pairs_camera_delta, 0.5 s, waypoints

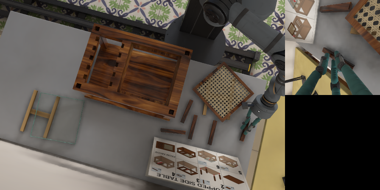R 507 169 1315, -20 70 69, -68 -61 41, 21. Base. Camera 1350, 0 -15 -99

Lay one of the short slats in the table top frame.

position x=-23 y=-18 z=-74 rotation rx=+0.2 ry=+0.8 rz=+3.8 grip=-21 | base forward=+0 left=+0 turn_left=+0.0
